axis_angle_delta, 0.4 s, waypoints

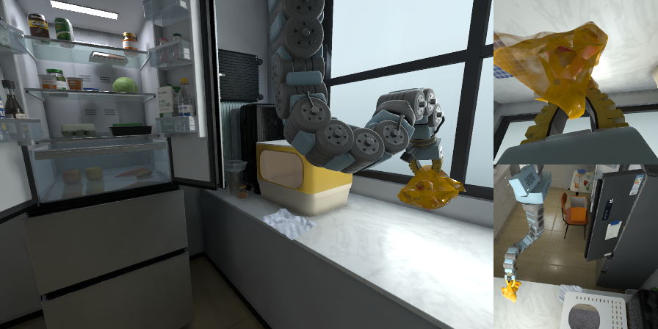R 560 -153 999, 45 -2 -89, -11 99 -8, 0. Base. Camera -316 -420 1191, 54 82 -18, 83 -55 -3

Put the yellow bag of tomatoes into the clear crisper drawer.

position: 0.0 0.0 4.8
